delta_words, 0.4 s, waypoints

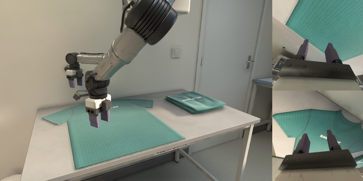R -397 286 1111, 0 100 0, 49 0 87, 52. L -147 317 643, 0 100 0, 49 0 87, 52. Base. Camera 449, 0 28 96, 100 0 0

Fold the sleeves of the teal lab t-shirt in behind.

R right 15 down 82 away 20 cw 29 L right 15 down 57 near 48 cw 28 B500500500
